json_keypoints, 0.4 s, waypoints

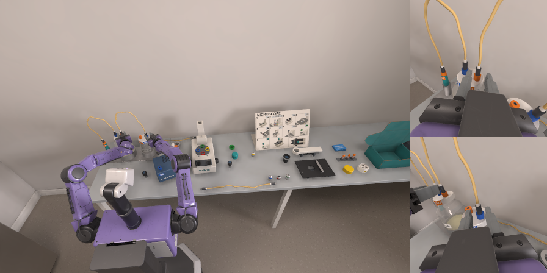R 725 50 217, 77 62 -15, 63 -78 0, 31. L 713 229 262, 89 43 -16, 43 -90 -5, 31. Base. Camera -372 -363 1185, 73 0 -68, -6 -100 -6
{"right": {"points": [632.8, -24.6, 235.2, 709.3, 69.7, 217.3, 741.4, 29.6, 217.3]}, "left": {"points": [607.2, 176.4, 282.0, 724.5, 205.4, 261.0, 702.4, 251.7, 263.7]}, "base": [0.0, 0.0, 0.000]}

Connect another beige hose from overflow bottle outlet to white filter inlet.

{"right": {"points": [588.6, -102.7, 298.3, 657.5, -13.4, 249.9, 691.0, -52.3, 253.0]}, "left": {"points": [575.3, 208.8, 323.7, 686.2, 208.0, 271.2, 682.7, 256.4, 288.0]}}
